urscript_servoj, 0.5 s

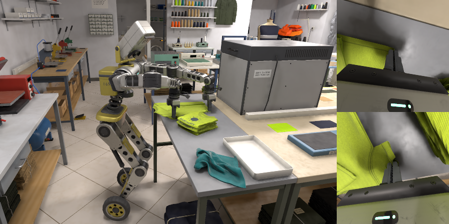R joints 107 41 -113 119 96 -73 57, 372 -140 881, 0 0 -100, 30 -95 0, 3. L joints 90 -10 -98 24 92 -83 53, 608 9 881, 10 3 -99, 31 -95 0, 2. Torso joints 354. Base. Camera 456 -1490 1457, -8 92 -38, 100 10 2
servoj([1.8711, 0.7075, -1.9801, 2.0734, 1.6723, -1.2801, 0.9958]) # right
rq_move(248) # right
servoj([1.5654, -0.1796, -1.7078, 0.4270, 1.6117, -1.4468, 0.9218]) # left
rq_move(250) # left
set_torso([0.354])
set_base([0.000, 0.000, 0.0000])

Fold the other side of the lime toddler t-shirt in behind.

servoj([1.8716, 0.7078, -1.9797, 2.0734, 1.6735, -1.2805, 0.9959]) # right
rq_move(253) # right
servoj([1.5675, -0.2082, -1.7027, 0.3785, 1.6122, -1.4540, 0.9010]) # left
rq_move(190) # left
